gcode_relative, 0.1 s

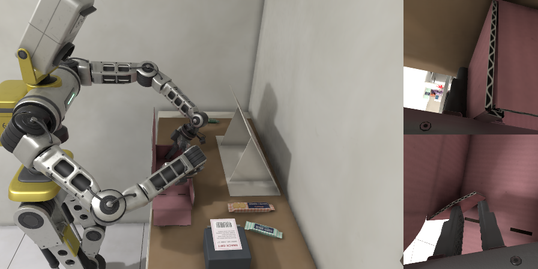R 425 -99 69, -41 44 -80, 89 38 -25, 19. L 428 112 33, -59 0 -81, 0 -100 0, 9. Base. Camera 432 -978 808, 10 85 -52, 99 -9 6

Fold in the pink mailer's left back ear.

T1 G91 G1 X6.3 Y-3.0 Z6.3 A2.4 B-4.6 C7.5 S6.3
T2 G91 G1 X0.0 Y0.0 Z0.0 A0.0 B0.0 C0.0 S8.4
